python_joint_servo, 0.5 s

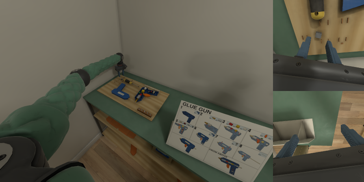R joints 101 81 -89 110 -84 100 -150, 644 -560 1168, 0 0 -100, 0 -100 0, 110. L joints 73 37 -72 43 75 -85 -119, 1016 529 871, 0 0 -100, -83 56 0, 39. Torso joints 712. Base. Head 20 40. Camera 144 27 1480, 71 26 -65, 34 -94 0
right.servo_j([1.771, 1.414, -1.557, 1.925, -1.471, 1.751, -2.621])
right.gripper.move(0.110)
left.servo_j([1.271, 0.640, -1.250, 0.753, 1.305, -1.483, -2.074])
left.gripper.move(0.039)
torso.move(0.712)
base.move(0.000, 0.000, 0.000)
head.move(0.347, 0.699)

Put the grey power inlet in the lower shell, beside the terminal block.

left.servo_j([1.251, 0.619, -1.283, 0.712, 1.324, -1.433, -2.088])
left.gripper.move(0.027)
